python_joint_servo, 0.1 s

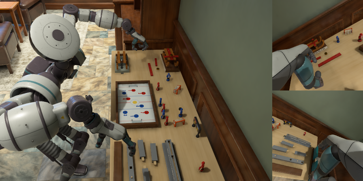R joints 56 111 -3 131 94 -63 42, 543 -400 351, 0 0 -100, 100 0 0, 119, tips 21 -14 152, 30 130 154, 6 130 155. L joints 88 116 -70 102 108 -40 0, 473 774 160, -1 -9 -100, -97 -24 3, 21, tips 24 -29 133, 25 -88 135, 9 -54 93. Torso joints 347. Base. Camera 711 -965 1127, -11 77 -63, 99 16 2
right.servo_j([0.971, 1.931, -0.055, 2.289, 1.639, -1.108, 0.737])
right.gripper.move(0.119)
right.move_thumb(0.021, -0.014, 0.152)
right.move_index(0.030, 0.130, 0.154)
right.move_middle(0.006, 0.130, 0.155)
left.servo_j([1.536, 2.026, -1.218, 1.777, 1.882, -0.704, -0.008])
left.gripper.move(0.021)
left.move_thumb(0.024, -0.029, 0.133)
left.move_index(0.025, -0.088, 0.135)
left.move_middle(0.009, -0.054, 0.093)
torso.move(0.347)
base.move(0.000, 0.000, 0.000)

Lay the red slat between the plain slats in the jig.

right.servo_j([0.977, 1.930, -0.058, 2.288, 1.641, -1.108, 0.736])
left.servo_j([1.507, 1.914, -1.140, 1.709, 1.788, -0.727, 0.074])
left.gripper.move(0.022)
left.move_index(0.025, -0.087, 0.135)
